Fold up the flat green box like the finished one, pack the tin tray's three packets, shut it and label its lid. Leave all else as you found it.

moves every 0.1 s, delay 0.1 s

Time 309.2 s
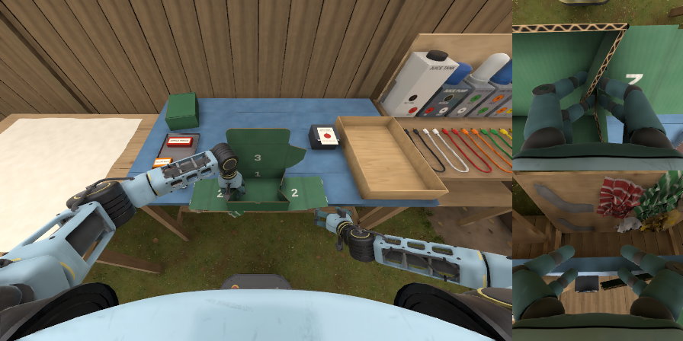C554 R577661315496571570400497497057t519464619i519537619m481537619r481463619e628574247 L482654333501600500400501501000t518494622i519481629m481494626r481507625e422587286 E500554

R489460503495490508500
R485461504494488507500
R481463505493486506500
R477465505492484505500
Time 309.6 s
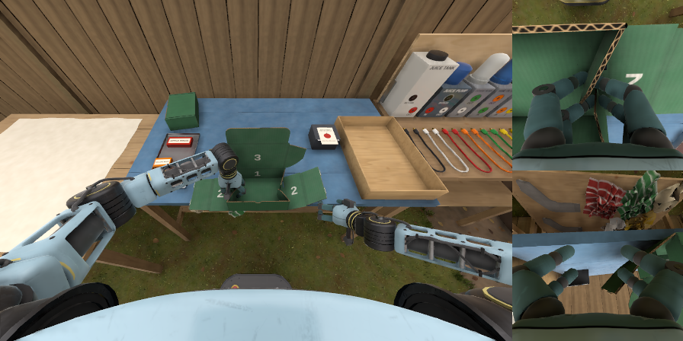C554 R573647316482575564402488485057t519464619i519537619m481537619r481463619e632562245 L482654333501600500400501501000t518494622i519481629m481494626r481507625e422587286 E500554

R473466506491483504500
R470470506490482504500
R467474506488483504500
R465479506487483505500
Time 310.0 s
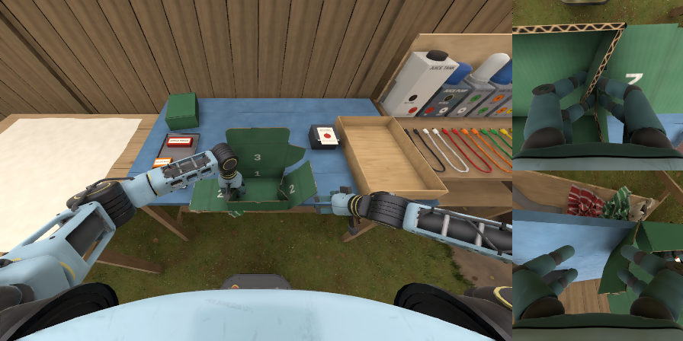C554 R564637317467580550407481468057t519464619i519537619m481536619r481463619e633557245 L482654333501600500400501501000t518494622i519481629m481494626r481507625e422587286 E500554

R465484507486485506500
R468489511485486508500
R472493516485489510500m500501501
R477496523484493512500e486517533
